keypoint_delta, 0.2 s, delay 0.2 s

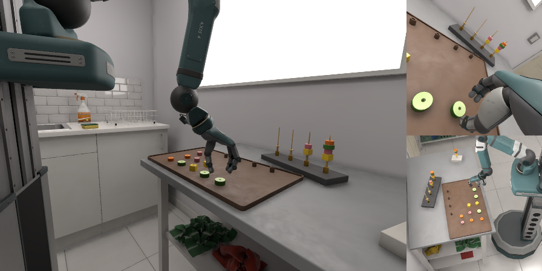R 57 195 566, 1 100 0, 98 -1 22, 40, tips 15 19 124, 24 74 125, 7 75 126. Base. Camera 257, 0 16 99, 100 -2 0

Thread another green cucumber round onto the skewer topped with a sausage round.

R502532508509501501489501498t500505500i500495500m500494500 B500500500
